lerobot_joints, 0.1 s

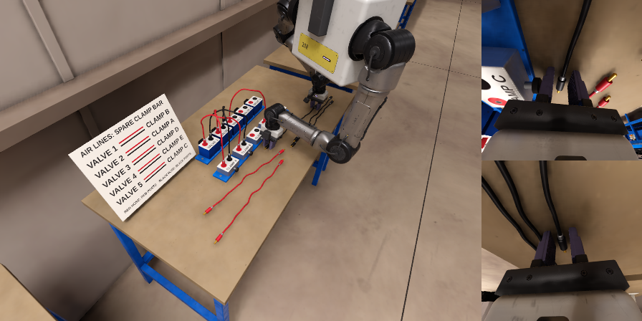R joints -40 49 -80 113 -30 -66 -108, -210 -230 14, -9 -4 -99, 42 -91 0, 26. L joints 2 3 -69 98 -3 -96 92, 199 -70 14, 10 4 -99, -39 92 0, 26. Torso joints 552. Base. Camera 772 719 885, -33 -62 -71, -89 46 1
{"right_j1.pos": -40.2, "right_j2.pos": 49.1, "right_j3.pos": -79.5, "right_j4.pos": 112.9, "right_j5.pos": -29.8, "right_j6.pos": -65.8, "right_j7.pos": -107.8, "right_grip.pos": 28, "left_j1.pos": 2.1, "left_j2.pos": 3.5, "left_j3.pos": -69.0, "left_j4.pos": 98.2, "left_j5.pos": -2.7, "left_j6.pos": -95.9, "left_j7.pos": 91.8, "left_grip.pos": 28, "t1.pos": 551.7, "forward.pos": 0.0, "left.pos": 0.0, "turn_left.pos": 0.0}

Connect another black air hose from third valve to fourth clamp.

{"right_j1.pos": -40.0, "right_j2.pos": 48.9, "right_j3.pos": -79.5, "right_j4.pos": 112.6, "right_j5.pos": -29.6, "right_j6.pos": -65.7, "right_j7.pos": -107.9, "right_grip.pos": 0, "left_j1.pos": 2.1, "left_j2.pos": 3.5, "left_j3.pos": -69.1, "left_j4.pos": 97.9, "left_j5.pos": -2.8, "left_j6.pos": -95.7, "left_j7.pos": 91.9, "left_grip.pos": 0, "t1.pos": 551.2, "forward.pos": 0.0, "left.pos": 0.0, "turn_left.pos": 0.0}
